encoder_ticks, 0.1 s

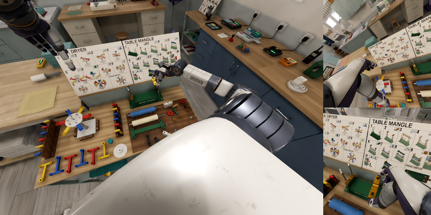R joints 10 57 -15 100 57 -46 47, 570 -357 248, 17 50 -85, 95 -32 0, 47, tips 15 7 124, 15 93 126, 6 45 63, -10 42 56, -22 42 51. L joints 105 18 -78 94 69 -96 73, 563 -6 568, 0 0 -100, -100 0 0, 96, tips 15 12 123, 21 -106 124, 4 -106 125, -13 -107 122, -28 -104 102. Torso joints 910. Base. Head -39 57. Camera 105 -44 782, 42 -34 -84, -63 -78 0
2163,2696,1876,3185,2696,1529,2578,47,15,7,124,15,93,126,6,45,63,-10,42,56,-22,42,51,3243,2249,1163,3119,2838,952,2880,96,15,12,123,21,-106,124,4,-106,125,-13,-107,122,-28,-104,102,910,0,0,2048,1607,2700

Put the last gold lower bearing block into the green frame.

2224,2690,1862,3083,2766,1534,2486,32,16,23,124,16,79,127,6,44,63,-10,42,56,-21,42,51,3243,2249,1163,3120,2838,952,2880,96,15,12,123,21,-106,124,4,-106,125,-13,-107,122,-28,-104,102,910,0,0,2048,1606,2699
